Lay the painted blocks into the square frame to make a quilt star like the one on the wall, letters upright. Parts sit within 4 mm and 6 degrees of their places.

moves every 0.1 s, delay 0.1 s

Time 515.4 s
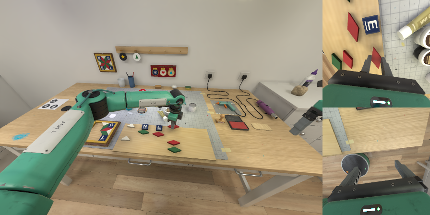C537 R634578311499600499600501495110e660559230 L518628369499600500545500589028e429560336

L451491494499515500500
L440496493499518500500
L435499492500519500500
L433499492500520500500e442495481
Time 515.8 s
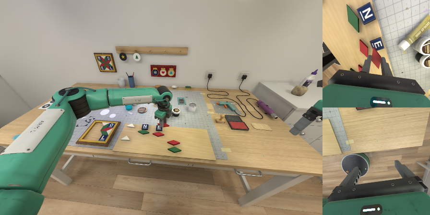C537 R634578311499600499600501495110e660559230 L496625367500600500564500577028e406558332

L432500491500520501500
L433499492499520501500
L434499492499520500500
L433500492500520500500
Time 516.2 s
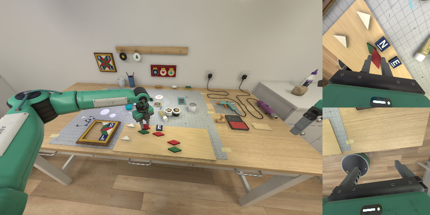C537 R634577311499600499600501495110e660559230 L468625364500600500584500554028e382557321

L433500492500520500500
L433500492500520501500e457500463
L434501492500520501500e460499461
L434504492500520501500e465500461
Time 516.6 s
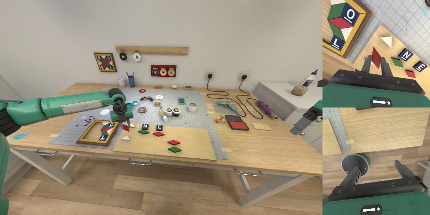C537 R634578311499600499600501495110e660559230 L439626361500600500596500527028e362558304

L434507493500520500500
L438509493500519500500
L447510493500516501500
L459510495500513501500
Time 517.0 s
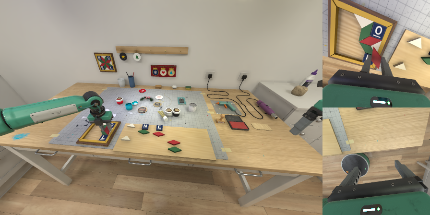C537 R634577311499600499600500495110e661559231 L412629359500600500600500498028e350559288

L476507497500508501500
L489505498500504500500
L496502499
hold
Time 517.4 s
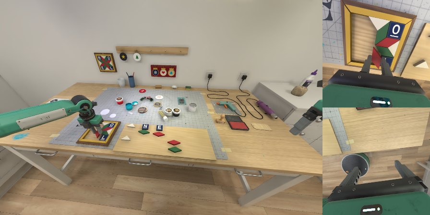C537 R634578311500600499600500495110e661559231 L402632358500600500599500487028e348561284

hold
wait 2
L501500499
hold
hold
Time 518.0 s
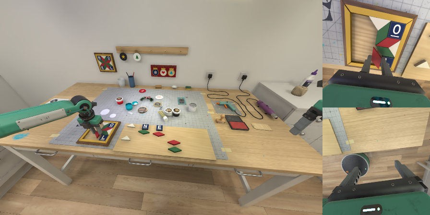C537 R634578311500600499600500495110e661559231 L403632358500600500599500488028e348561284

hold
L501502499
L501506499
L500508499
L499507499
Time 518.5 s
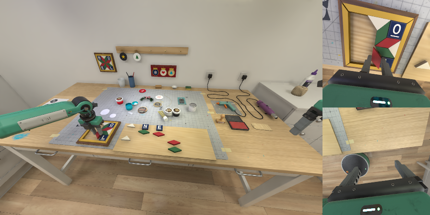C537 R634578311500600499600500495110e661559231 L403634358500600500599500488028e348561284

L501504498
L502502498
L502500498
L502500498
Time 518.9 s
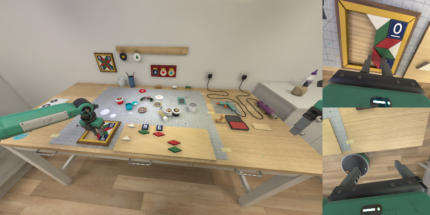C537 R634578311500600499600500495110e661559231 L404636358500600500599500487028e348562285

L501499498
hold
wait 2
L500499499500500500510
L500499499500500500508
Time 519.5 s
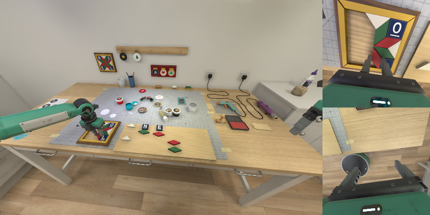C537 R634578311500600499600500495110e661559231 L404636357500600500599500488028e348562285

hold
hold
L500497499
L500492499500499500500
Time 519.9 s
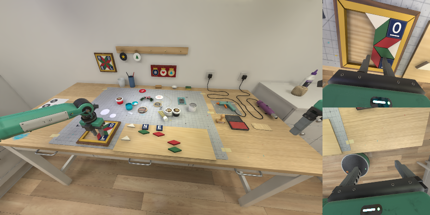C537 R634578311500600499600500495110e661559231 L404636357500600500599500488036e348562285

L503485501500496500500e502493504
L510479504500491500500e505491508
L519478508500482500500e510493517
L529483512500473500500e515494524
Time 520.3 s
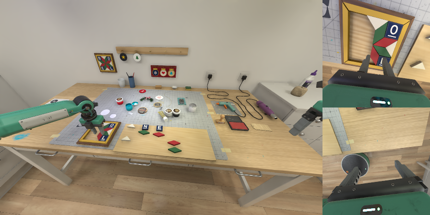C537 R634578311500600499600500495110e661559231 L407629359500600500600500498036e350559288

L536488517500466500500
L541494519500461500500
L543499520500459500500
L543503520500458500500
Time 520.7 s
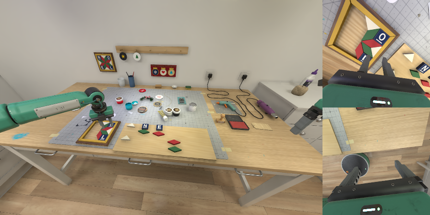C537 R634577311500600499600500495110e660559231 L423624366499600500588501548036e360557302

L542506519500459500500
L541509518501460499500
L536511517501464499500e531504527
L529511514501471500500
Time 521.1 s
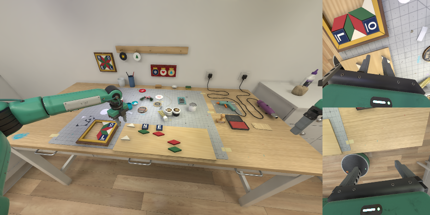C537 R634577311500600499600500495110e660558230 L442628374499600499545501589036e374558315

L520510509501480500500
L511508504500489499500
L504504501500495499500
hold
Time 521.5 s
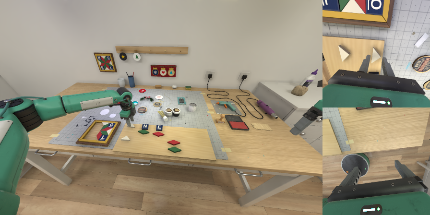C537 R634578311499600499600500495110e660559230 L449633378500600499520501598036e379560319

hold
hold
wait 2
L498499499
hold
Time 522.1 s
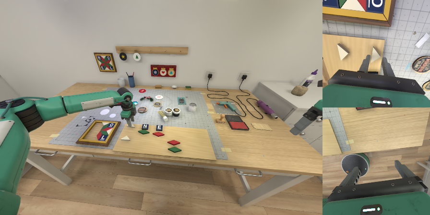C537 R634577311499600499600500495110e660559230 L449633378500600499520501598036e379560319

L498499499
hold
hold
L499504499
L499509499
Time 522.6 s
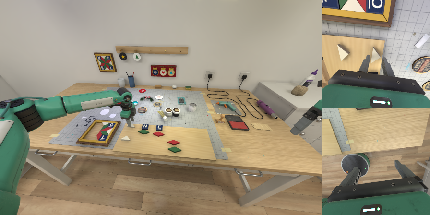C537 R634577311499600499600500495110e660559230 L449633378500600499520501598036e379561319

L499510499
L499508499
hold
hold
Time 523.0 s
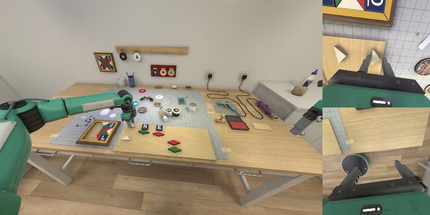C537 R634577311499600499600500495110e660559230 L449637378500600499520501598036e379562319

L499499499501499500487
hold
L499499500500500500500
hold
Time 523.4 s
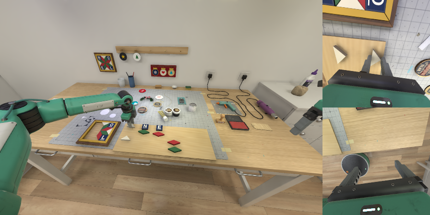C537 R634577311499600499600500495110e660559230 L449637378500600500519500598028e379562319

hold
hold
L499494498
L499487498
